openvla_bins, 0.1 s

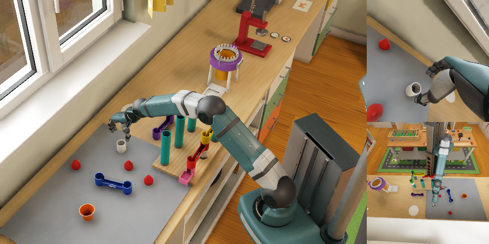R -262 50 2022, -5 72 70, -77 -47 43, 66, tips 15 6 125, 21 87 126, 4 87 125. Base. Camera 1573, 5 -72 -70

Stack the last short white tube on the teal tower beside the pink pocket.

128 132 132 128 128 128 162 128 131 128 128 125 128 128 124 128 128 128 128
